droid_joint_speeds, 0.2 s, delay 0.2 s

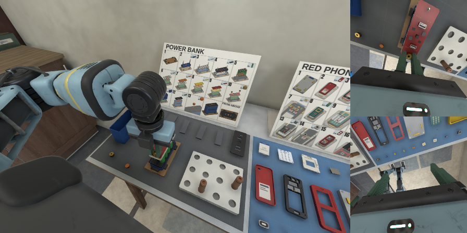R joints 137 70 -80 127 -69 107 -119, 371 -313 229, 0 0 -100, 0 -100 0, 110. L joints 114 52 -81 131 91 -96 91, 386 206 96, -1 1 -100, 21 -98 -1, 14. Torso joints 361. Base. Head 28 43. Camera 203 39 466, 64 34 -68, 47 -88 0

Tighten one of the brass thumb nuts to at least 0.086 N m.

[0.04, -0.01, 0.02, -0.02, 0.03, 0.03, 0.01, 0.00, 0.15, 0.00, -0.09, -0.02, 0.09, 0.05, -2.02, 0.93, -0.015, 0.000, 0.000, 0.00, 0.00, 0.00]
